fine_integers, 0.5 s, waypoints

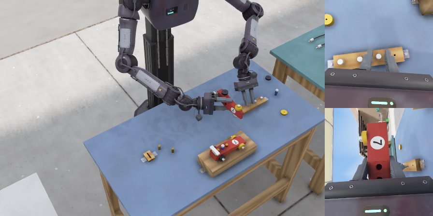R 628 19 130, 50 87 0, 0 0 -100, 44. L 606 170 50, 62 -6 -78, -10 -100 0, 26. Base. Camera 1576 -770 1396, -62 29 -73, 44 90 -3
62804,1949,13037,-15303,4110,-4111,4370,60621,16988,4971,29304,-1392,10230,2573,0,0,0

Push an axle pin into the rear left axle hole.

62805,1960,13072,-15293,4108,-4111,3360,60646,16956,4208,29301,-1391,10205,0,-7,-11,3
